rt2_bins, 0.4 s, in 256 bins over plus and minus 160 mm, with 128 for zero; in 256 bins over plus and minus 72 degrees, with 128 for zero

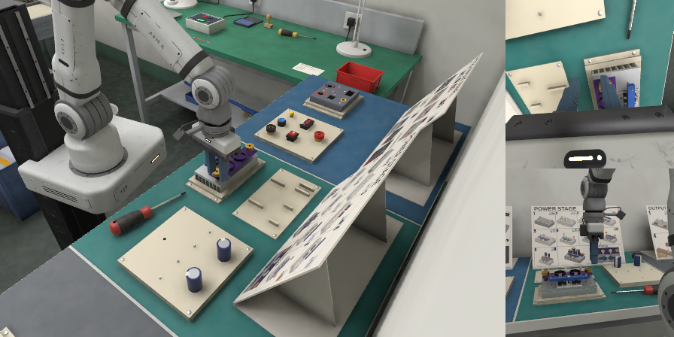R 472 -27 96, 0 0 -100, -94 34 1, 31. Camera 790 -610 671, -28 71 -65, 92 39 3

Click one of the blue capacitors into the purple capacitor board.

0 166 62 128 129 128 183 149
